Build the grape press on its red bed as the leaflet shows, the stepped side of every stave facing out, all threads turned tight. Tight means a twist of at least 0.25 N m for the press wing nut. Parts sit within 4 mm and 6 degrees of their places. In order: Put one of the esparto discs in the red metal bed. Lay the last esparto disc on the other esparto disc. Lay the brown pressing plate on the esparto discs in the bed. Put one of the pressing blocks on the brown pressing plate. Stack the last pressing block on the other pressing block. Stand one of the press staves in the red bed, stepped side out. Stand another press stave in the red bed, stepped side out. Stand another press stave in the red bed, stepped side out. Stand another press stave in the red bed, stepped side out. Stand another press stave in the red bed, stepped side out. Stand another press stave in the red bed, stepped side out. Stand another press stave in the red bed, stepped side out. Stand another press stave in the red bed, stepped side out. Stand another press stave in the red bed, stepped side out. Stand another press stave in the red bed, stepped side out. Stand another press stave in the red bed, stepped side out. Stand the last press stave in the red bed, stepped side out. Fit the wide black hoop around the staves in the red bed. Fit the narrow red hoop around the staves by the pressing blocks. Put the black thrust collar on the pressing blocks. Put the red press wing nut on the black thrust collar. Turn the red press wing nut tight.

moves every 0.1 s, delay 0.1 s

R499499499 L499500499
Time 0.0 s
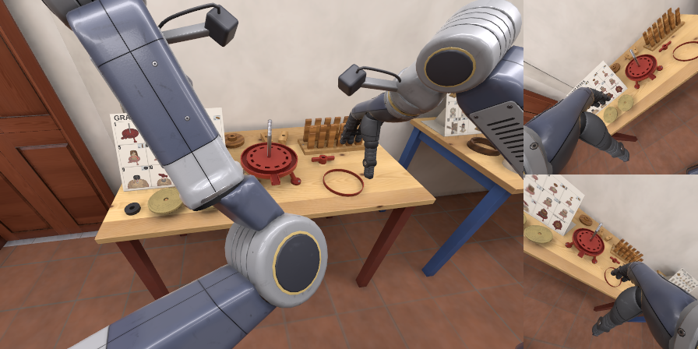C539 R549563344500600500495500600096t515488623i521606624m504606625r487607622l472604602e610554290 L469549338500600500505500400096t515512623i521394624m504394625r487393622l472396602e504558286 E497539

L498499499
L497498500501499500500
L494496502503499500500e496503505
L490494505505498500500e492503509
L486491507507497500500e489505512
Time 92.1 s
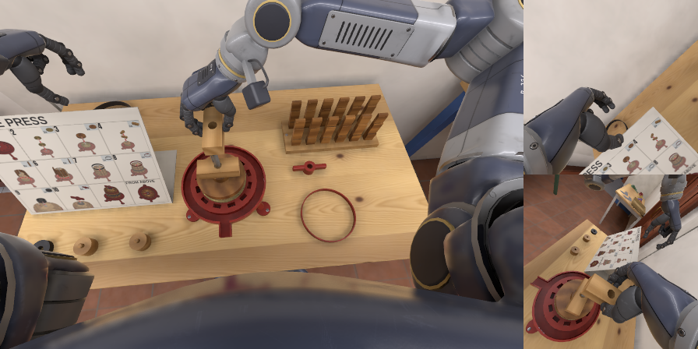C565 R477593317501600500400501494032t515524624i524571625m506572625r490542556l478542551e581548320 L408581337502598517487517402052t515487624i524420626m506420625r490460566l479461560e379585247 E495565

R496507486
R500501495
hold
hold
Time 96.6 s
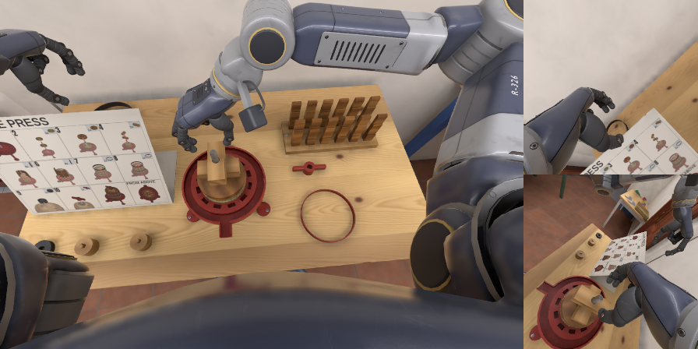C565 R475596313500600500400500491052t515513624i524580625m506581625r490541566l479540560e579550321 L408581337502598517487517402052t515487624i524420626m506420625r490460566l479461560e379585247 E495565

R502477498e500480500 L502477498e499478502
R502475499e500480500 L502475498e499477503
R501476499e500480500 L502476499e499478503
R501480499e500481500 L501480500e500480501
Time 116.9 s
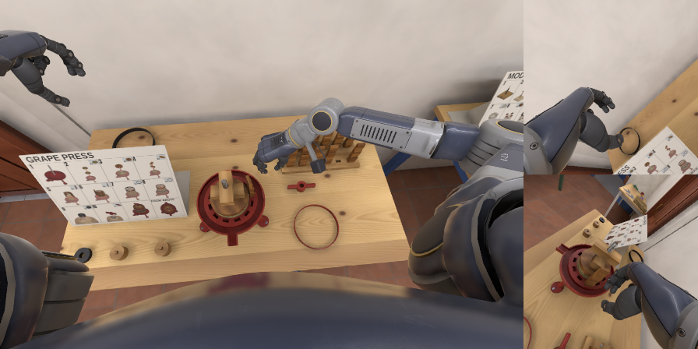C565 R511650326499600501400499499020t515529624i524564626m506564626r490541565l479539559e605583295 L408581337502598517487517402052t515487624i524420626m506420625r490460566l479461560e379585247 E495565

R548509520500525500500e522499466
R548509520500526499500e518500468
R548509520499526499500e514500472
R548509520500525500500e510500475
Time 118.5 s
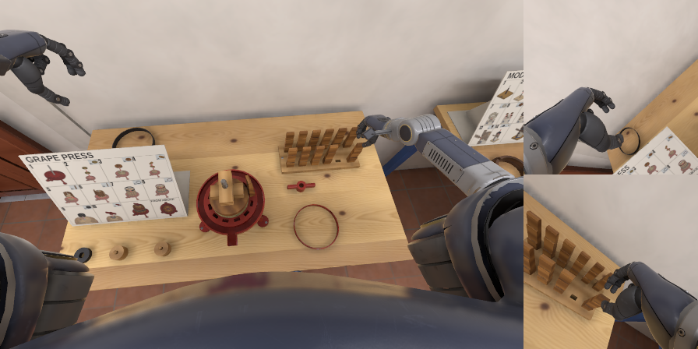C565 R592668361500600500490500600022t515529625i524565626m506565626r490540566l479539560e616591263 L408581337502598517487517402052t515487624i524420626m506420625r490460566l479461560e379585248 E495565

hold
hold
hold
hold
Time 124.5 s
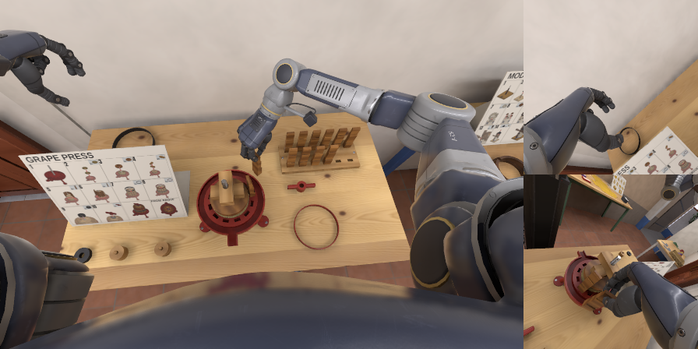C565 R496646333496600496427494432005t515536624i524556625m506556625r490543556l478541551e578584314 L408581337502598517487517402052t515487624i524420626m506420625r490460566l479461560e379585247 E495565

R484513484e484507501
R494509490
R500503495
hold
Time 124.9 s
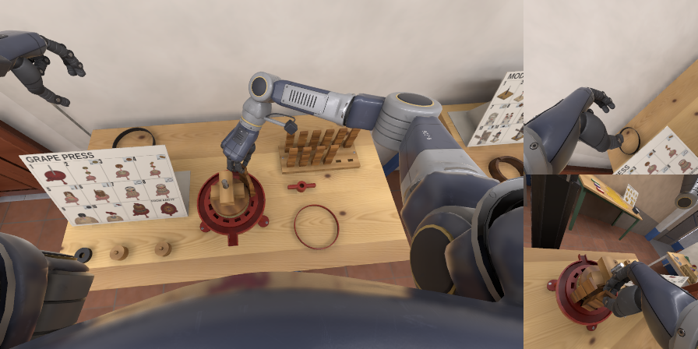C565 R487651327496600495435493424005t515536624i524556625m506556625r490543556l478541551e569587316 L408582337502598517487517402052t515487624i524420626m506420625r490460566l479461560e380585247 E495565

hold
Rt501518493m500491495
hold
hold
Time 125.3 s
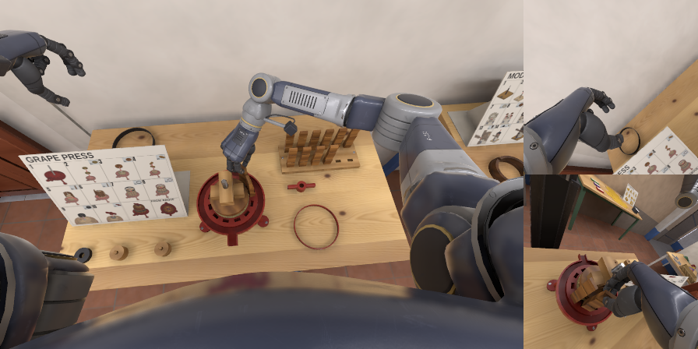C565 R487651327496600495435493424005t515536624i524556625m506556625r490543556l478541551e569587316 L408582337502598517487517402052t515487624i524420626m506420625r490460566l479461560e379585247 E495565

hold
hold
R502499499500499500500
hold
R503500499
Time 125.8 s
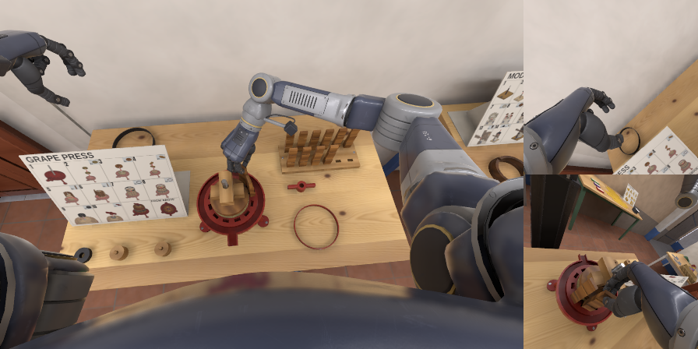C565 R487651327496600495435493424005t515536624i524556625m507556625r490543556l478541551e569587316 L408582337502598517487517402052t515487624i524420626m506420625r490460566l479461560e379585247 E495565

R504501498
R503502498
R502503499
R501505499
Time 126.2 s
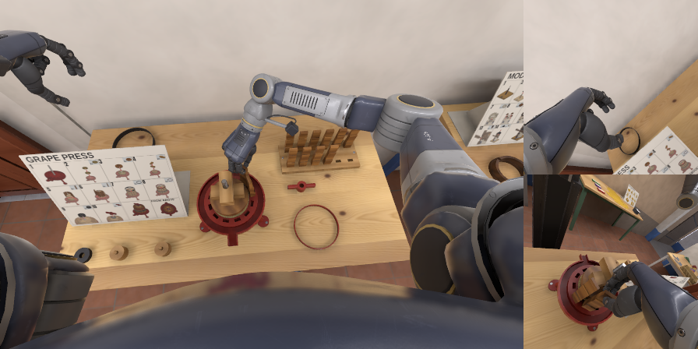C565 R488652327496600495435493424005t515536624i524556625m507556625r490543556l478541551e570587315 L408582337502598517487517402052t515487624i524420626m506420625r490460566l479461560e380585247 E495565

R501505499500499500500
hold
hold
hold
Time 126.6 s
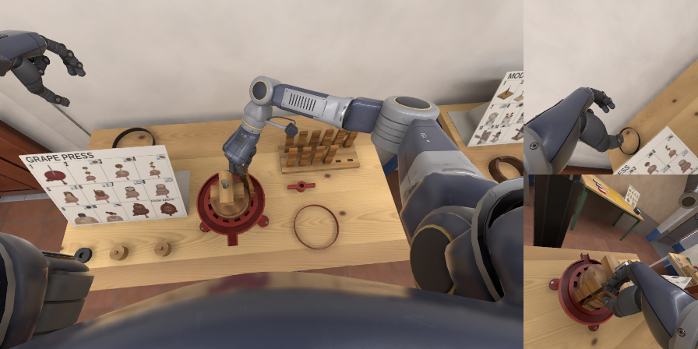C565 R488654327496600495436493423005t515536624i524556625m507556625r490543556l478541551e569588315 L408582337502598517487517402052t515487624i524420626m506420625r490460566l479461560e380585247 E495565

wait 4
R502499498
hold
hold
hold
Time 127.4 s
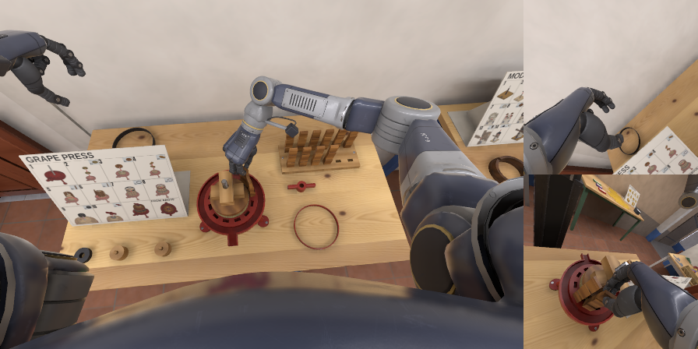C565 R489654327496600495436493423005t515536624i524556625m507556625r490543556l478541551e569588315 L408582337502598517487517402052t515487624i524420626m506420625r490460566l479461560e380585247 E495565

R501503499500501500500
R500506499500502500500t501514495i499493498m499493497
Rt500505498i500498499m500498499
Rt500499500i500501500m500501500
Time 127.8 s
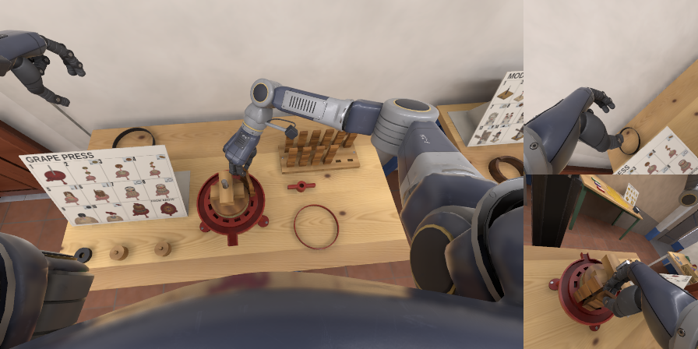C565 R488655327496600495435493425005t515536624i524556625m507556625r490543556l478541551e569589315 L408582337502598517487517402052t515487624i524420626m506420625r490460566l479461560e380585247 E495565

Rt500498500i500502500m500502500
Rt500497500i500503500m500503500
Rt500497500i500504500m500503500
Rt500498500i500504500m500504500r500499501l500499501
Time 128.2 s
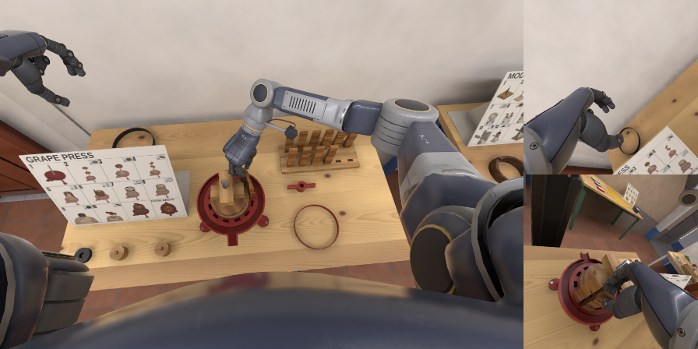C565 R488655327496600495435493425011t515533624i524559625m507559625r490543556l478541551e569589315 L408582337502598517487517402052t515487624i524420626m506420625r490460566l479461560e380585247 E495565

Rr500499502l501498503
R501497499r500499505l501498505
R502484500r500499504
R506472503500502500500t500499500i500501500r500499506e509486505
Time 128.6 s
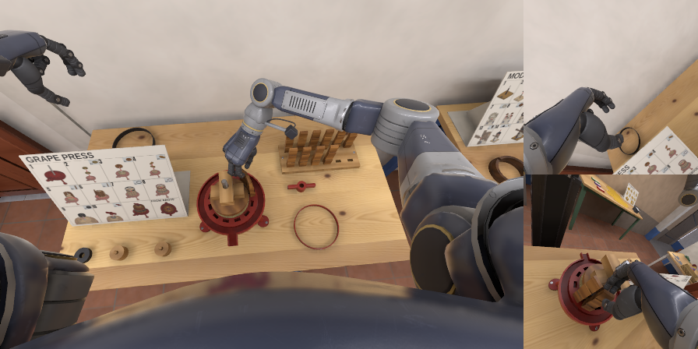C565 R488654327496600495435493424016t515532624i524562625m507563625r490541560l479539555e569589315 L408582337502598517487517402052t515487624i524420626m506420625r490460566l479461560e380585247 E495565

R516478509500511499500r500499505l500500502
R527492516500522499500t500498500m500501500r500499504
R534502519500527500500r500500502l500500502
R536506520501529500500i500501500m499501500e538505478
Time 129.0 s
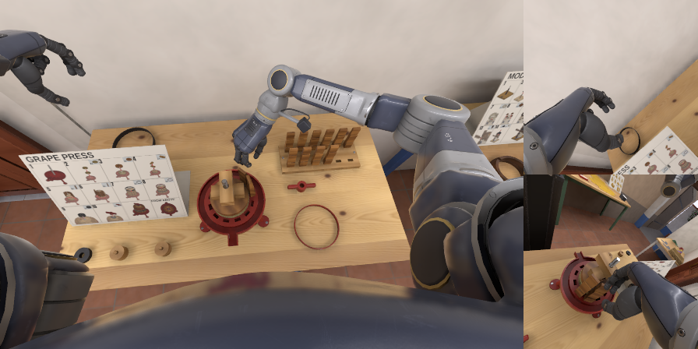C565 R497647332496600496419494441018t515530624i524563625m507563625r490540565l478539557e579585313 L408581337502598517487517402052t515487624i524420626m506420625r490460566l479461560e380585247 E495565

R535508520501530499500l500500502e535503477
R534509520500529499500t500499500m500501500e530504477
R533509520500529499500e527504476
R533508520501529499500i500501500m500501500e524503476
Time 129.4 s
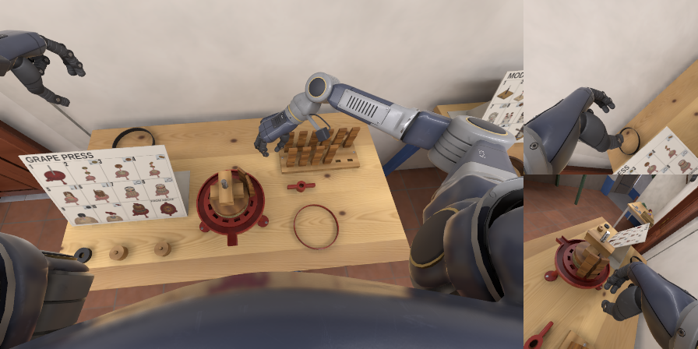C565 R511651342496600498402495482020t515529624i524564625m506564625r490540566l478539559e595587303 L408581337502598517487517402052t515487624i524420626m506420625r490460566l479461560e379585247 E495565

R534508521501529499500m500501500l501500500e521502477
R534509521500529499500e518501479
R534509520500529499500e515500482
R534508520500529499500e513499484
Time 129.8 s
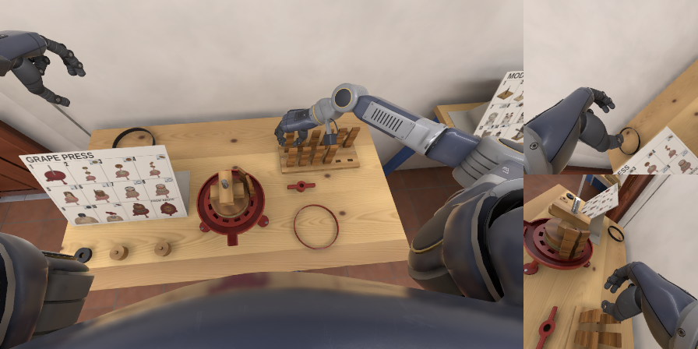C565 R526655351497600500404497527021t515529624i524565625m506565625r490540566l479539559e604589292 L408582337502598517487517402052t515487624i524420626m506420625r490460566l479461560e379585247 E495565

R534508521500529499500e511498487
R533508520500529499500e509497490
R533508521500530499500e506498492
R534508521500530499500e503501494
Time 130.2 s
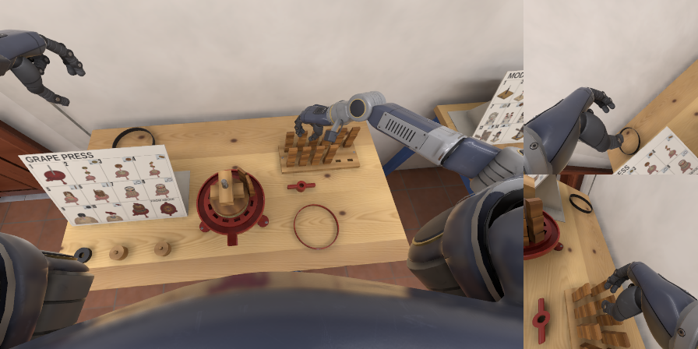C565 R541659360498600500425498566021t515529624i524565625m506565625r490540566l479539559e609588286 L408581337502598517487517402052t515487624i524420626m506420625r490460566l479461560e379585247 E495565

R534509520500529499500e500505494
R533509520500529499500e497510495
R533508521500530500500e493514497
R532509520500529500500
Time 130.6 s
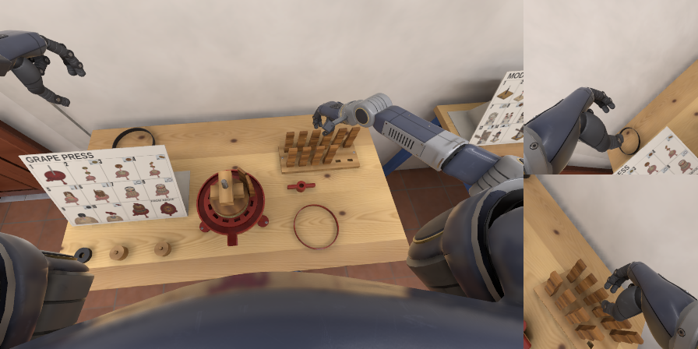C565 R556663370499600501462499592021t515529624i524565625m506565625r490540566l479539559e609590283 L408581337502598517487517402052t515487624i524420626m506420625r490460566l479461560e379585247 E495565

R526512515500523499500
R517514510500516499500
R508510505500508499500
hold
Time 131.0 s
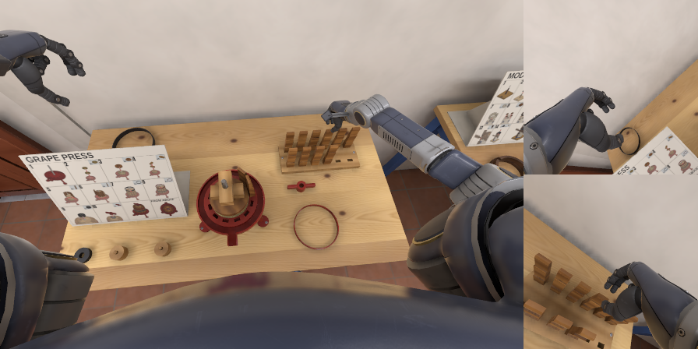C565 R566668376500600500491500600021t515529624i524565625m506565625r490540566l479539559e605597282 L408581337502598517487517402052t515487624i524420626m506420625r490460566l479461560e379585247 E495565

R501499499
R500499498500500500500
hold
hold
hold
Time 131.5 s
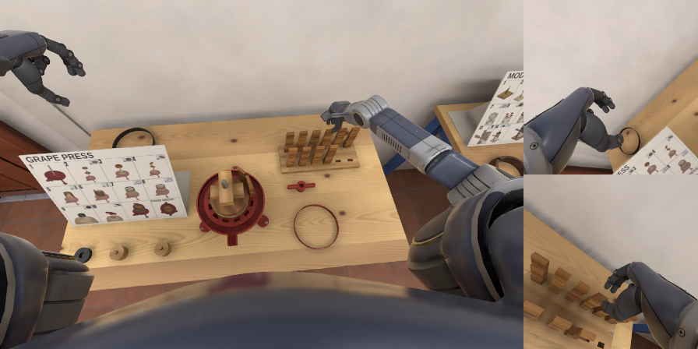C565 R567669376500600500492500600021t515529624i524565625m506565625r490540566l479539559e605597282 L408581337502598517487517402052t515487624i524420626m506420625r490460566l479461560e379585247 E495565

hold
hold
R500499499
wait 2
R500507499
R500515499t500502500i500497500m500497500
R500517499t501504499i499497499m500498499
R500515499500501500500t500502500i500498500m500498500
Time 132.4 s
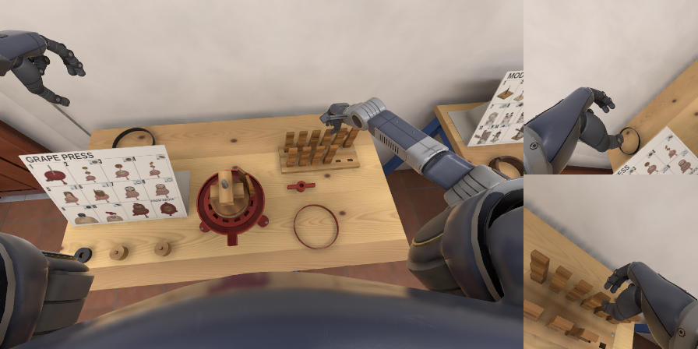C565 R566672376500600500492500600020t515529624i524564625m506565625r490540566l479539559e603599283 L408581337502598517487517402052t515487624i524420626m506420625r490460566l479461560e379585247 E495565

R500509499t501505499i499497499m500498499e497501503
Rt500500501i500500501m500499501
Rt500503499i500498499m500498499
Rt500499501i500498501m500498501
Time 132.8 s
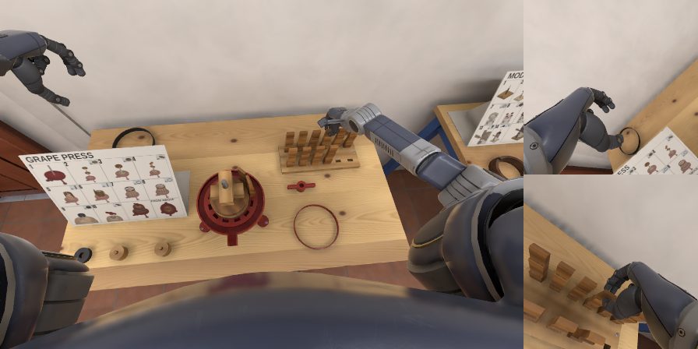C565 R566676376500600500493500600013t515533623i523561625m506562625r490540566l479539559e602600283 L408581337502598517487517402052t515487624i524420626m506420625r490460566l479461560e379585247 E495565

Rt500502500i500496500m500496500
Rt500502501i500496501m500496501
Rt500503501i500494500m500495500
Rt500499500i500494500m500495500
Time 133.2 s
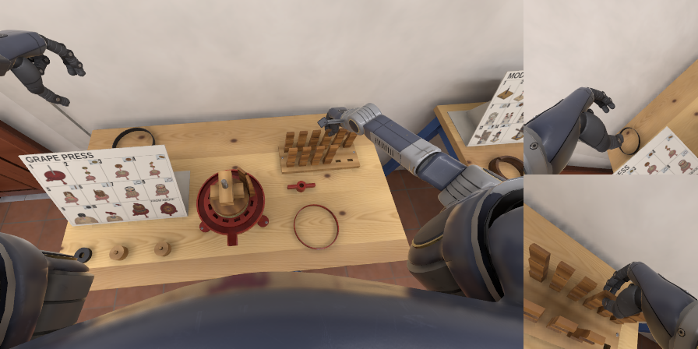C565 R566676376500600500493500600009t515534624i524558626m506558625r490540566l479539559e602600283 L408581337502598517487517402052t515487624i524420626m506420625r490460566l479461560e379585247 E495565

Rt500504499i500497499m500498499
Rt501513495i499495497m500497497r500500498l500500498
Rt502522492i498493496m499494496r500500497
Rt503521492i498492496m499492496r500500497l501500497
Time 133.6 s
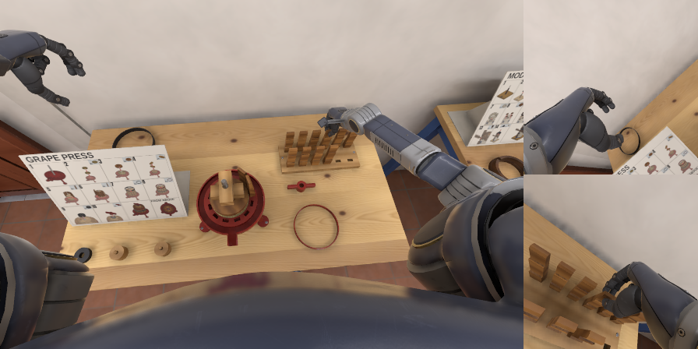C565 R566676376500600500493500600007t515534624i524555626m507556625r490540565l479539559e602600283 L408581337502598517487517402052t515487624i524420626m506420625r490460566l479461560e379585247 E495565

Ri498491496m499491496r500500497
Ri498490496r500500497l501501498
Rt502518493r500500497l500500498
Rr500500497l500500498
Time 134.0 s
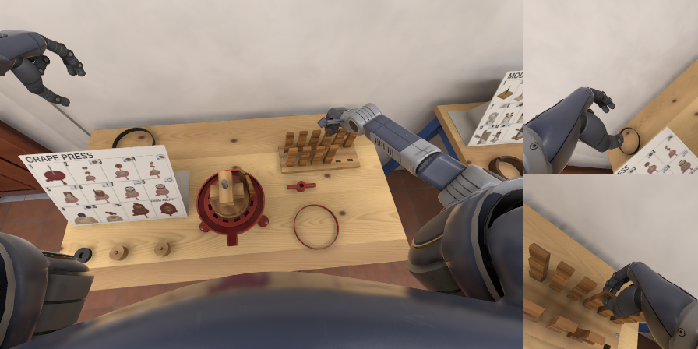C565 R566676376500600500493500600005t515536624i524556625m506556625r490540561l479539556e602600283 L408581337502598517487517402052t515487624i524420626m506420625r490460566l479461560e379585247 E495565

R500497499
R500485499r500501497l500501498
R501470499
R501459498
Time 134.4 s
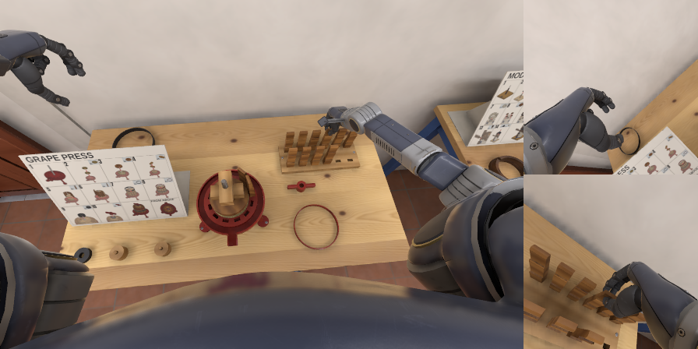C565 R566674376500600500493500600005t515536624i524556625m506556625r491540558l479540553e603599283 L408581337502598517487517402052t515487624i524420626m506420625r490460566l479461560e379585247 E495565

R501453499r499501499l500501499e514480502
R500449499e514476505
R499447499e513475505
R497446498500497500500t503518493r500502499l500501499e512475505
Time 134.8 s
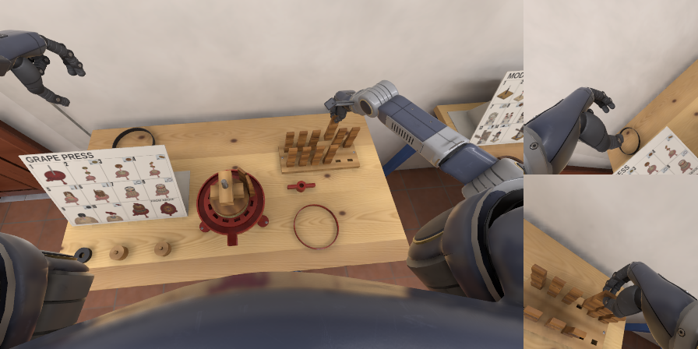C565 R566654376500600500493500600005t515536624i524556625m506556625r490542557l478541552e609591283 L408581337502598517487517402052t515487624i524420626m506420625r490460566l479461560e379585247 E495565

R494448496500493500500e511475505
R484456492500484501500e509477504
R474467487500475501500
R470481485500470501500
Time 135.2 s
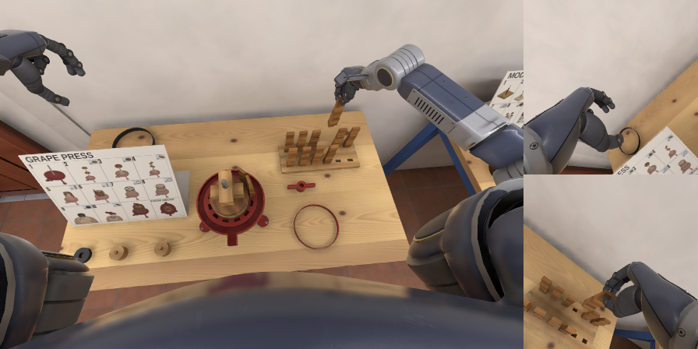C565 R563632375500600501480499598005t515536624i524556625m506556625r490543556l478542551e614580284 L408581337502598517487517402052t515487624i524420626m506420625r490460566l479461560e379585247 E495565

R469492485501469501500
R468500485501469502500
R468505485500469502500
R468508485501469501500e489506513
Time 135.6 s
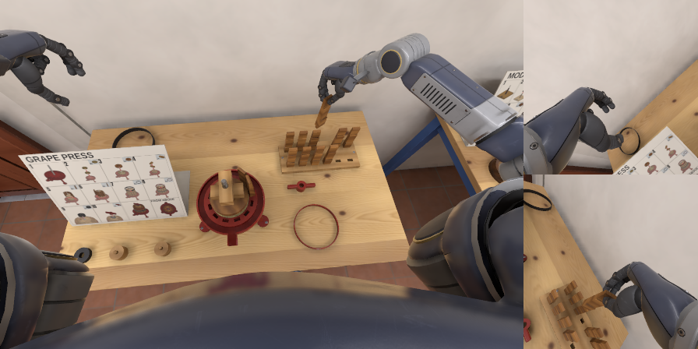C565 R549627369498600501438498579005t515536624i524556625m506556625r490543556l478542551e613579286 L408581337502598517487517402052t515487624i524420626m506420625r490460566l479461560e379585248 E495565

R468508485501468501500
R469508484501468501500
R469508484501469502500
R468509485501469502500
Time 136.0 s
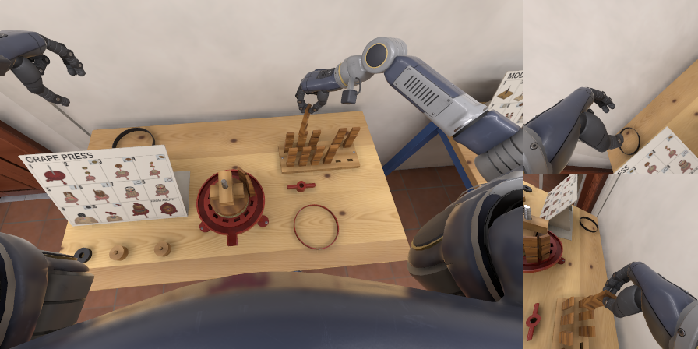C565 R534631362496600501409496541005t515536624i524556625m506556625r490543556l478542551e608582292 L408581337502598517487517402052t515487624i524420626m506420625r490460566l479461560e379585247 E495565

R468509485501469501500e475502525
R469509485500469501500e473499526
R469508485500469501500e469499526
R468508485499469501500
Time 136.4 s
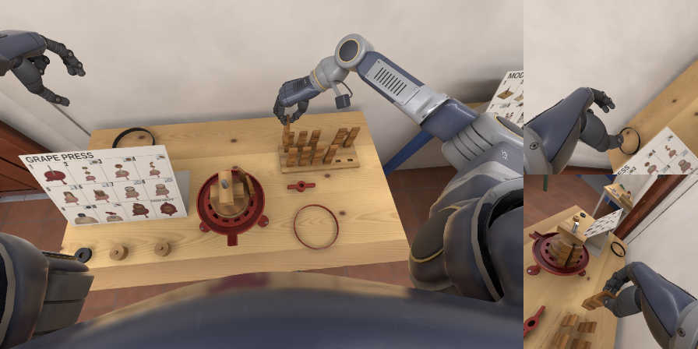C565 R520635356494600499400494494005t515536624i524556625m506556625r490543556l478542551e597584302 L408581337502598517487517402052t515487624i524420626m506420625r490460566l479461560e379585247 E495565

R469508485499469501500
R469508485499469501500
R468508485499469501500
R468508485500469501500e449492520
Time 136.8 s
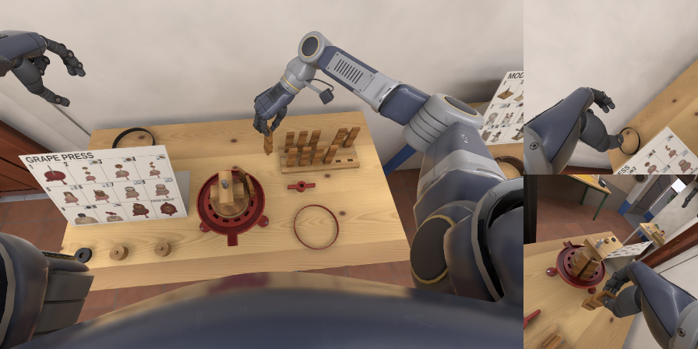C565 R506639350494600495414492449005t515536624i524556625m506556625r490543556l478542551e580584313 L408582337502598517487517402052t515487624i524420626m506420625r490460566l479461560e379585247 E495565

R469508485500469501500e446490516
R469507485499469501500e439490511
R469508484499470501500
R470510482500471501500
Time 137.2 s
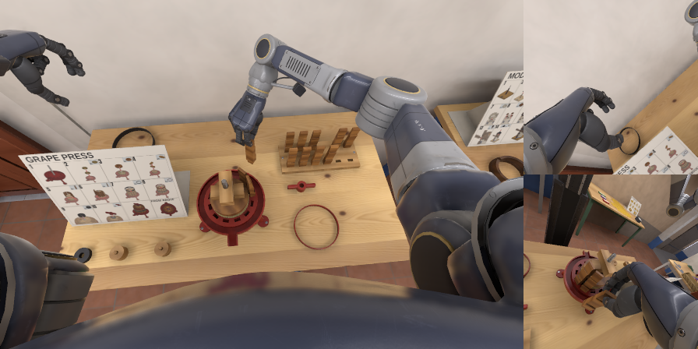C565 R491643344496599491448490415005t515536624i524556625m506556625r490543556l478542551e556581320 L408581337502598517487517402052t515487624i524420626m506420625r490460566l479461560e379585247 E495565

R473513479500474501500
R483515478500484501500
R493515479
R500510487
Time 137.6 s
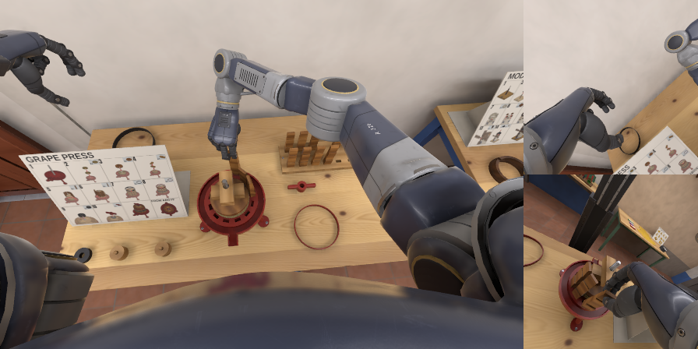C565 R480648336498599489481489402005t515536624i524556625m506556625r490543556l478542551e535581318 L408582337502598517487517402052t515487624i524420626m506420625r490460566l479461560e380585247 E495565

hold
R502499498500500500500
hold
R500499498
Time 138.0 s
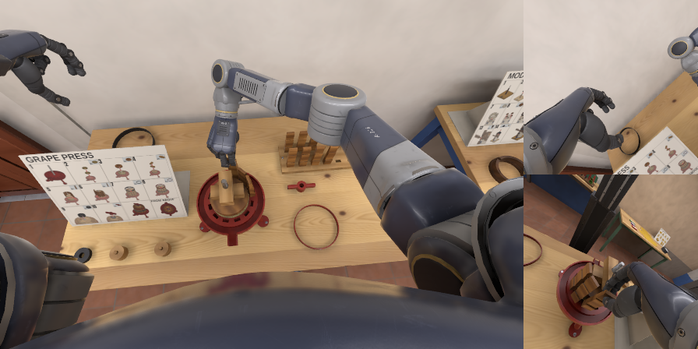C565 R479651333498599489482489402005t515536624i524556625m506556625r490543556l478542551e535583318 L408581337502598517486517402052t515487624i524420626m506420625r490460566l479461560e379585247 E495565

hold
hold
hold
hold
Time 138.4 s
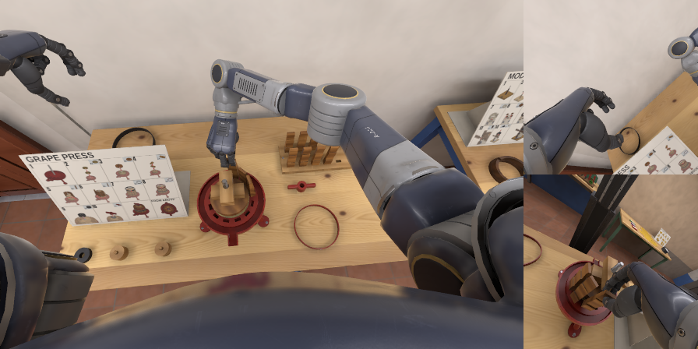C565 R479651333498599489482489402005t515536624i524556625m506556625r490543556l478542551e536583318 L408581337502598517487517402052t515487624i524420626m506420625r490460566l479461560e380585247 E495565

hold
R502499499
hold
hold
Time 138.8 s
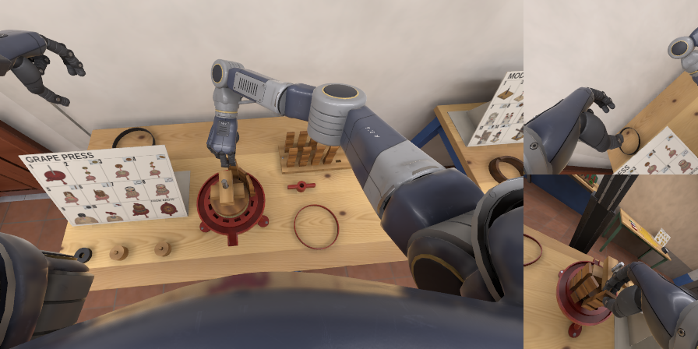C565 R479651333498599489482489402005t515536624i524556625m506556625r490543556l478542551e536583318 L408581337502598517487517402052t515487624i524420626m506420625r490460566l479461560e380585247 E495565

R502499498
hold
hold
R503501498500501501500
R504502498500502502500
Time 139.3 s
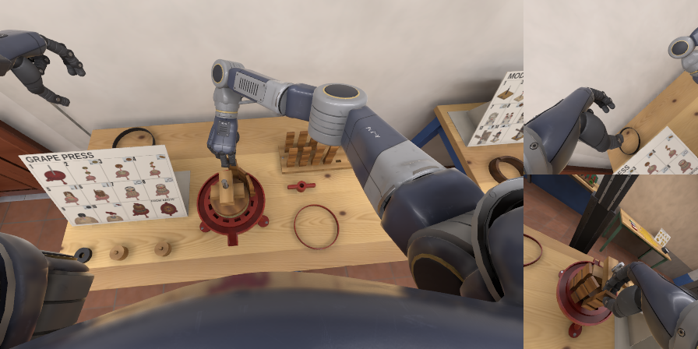C565 R479651333498599489482489402005t515536624i524556625m506556625r490543556l478542551e536583318 L408581337502598517487517402052t515487624i524420626m506420625r490460566l479461560e380585247 E495565

R503505498501502502500
R502507498
hold
R501501498
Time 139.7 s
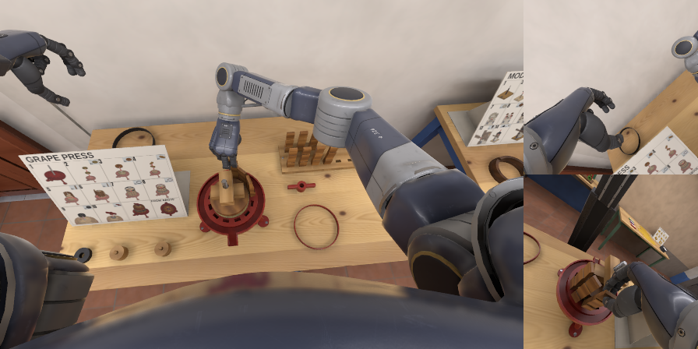C565 R480654332496599490480489403005t515536624i524556625m506556625r490543556l478542551e539584317 L408581337502598517487517402052t515487624i524420626m506420625r490460566l479461560e380585247 E495565

hold
hold
hold
R501499500499500500500
